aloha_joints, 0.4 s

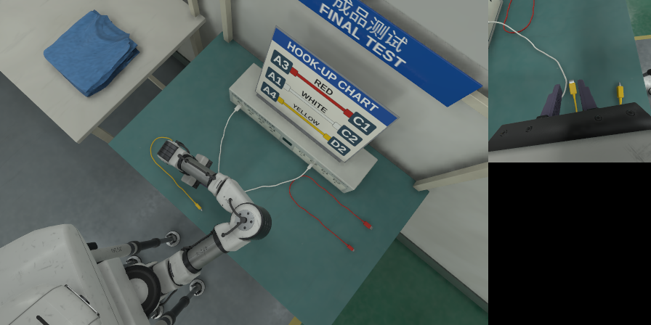R joints 5 110 -103 125 96 -109 -4, 545 196 66, 33 -57 -75, -87 -50 0, 31. Torso joints 567. Base. Camera 561 1 1141, 11 19 -98, 87 -50 0
[0.089, 1.917, -1.804, 2.173, 1.682, -1.910, -0.077, 0.28, 0.567, 0.000, 0.000, 0.000]

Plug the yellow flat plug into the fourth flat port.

[0.089, 1.904, -1.824, 2.177, 1.664, -1.897, -0.072, 0.28, 0.567, 0.000, 0.000, 0.000]
